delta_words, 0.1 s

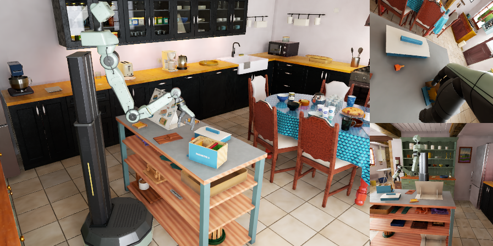R 0 822 1897, -23 96 -18, 97 23 -3, 50, tips 19 9 149, 20 104 150, 8 52 90, -13 48 80. Base. Camera 1007, 0 39 92, 100 1 0

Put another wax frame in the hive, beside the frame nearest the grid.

R left 38 down 5 away 47 tipaway 3 ccw 12 tipleft 3 open 14t500489500i500510500m500500500r500500500 B500500500
